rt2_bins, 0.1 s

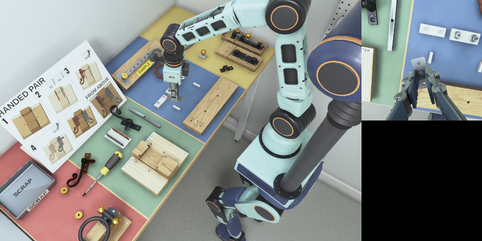R 438 109 130, 1 0 -100, 54 -84 1, 15. Base. Camera -68 633 1045, 37 -41 -83, -74 -67 -1

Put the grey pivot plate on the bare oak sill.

0 110 126 128 129 129 109 240 128 128 128
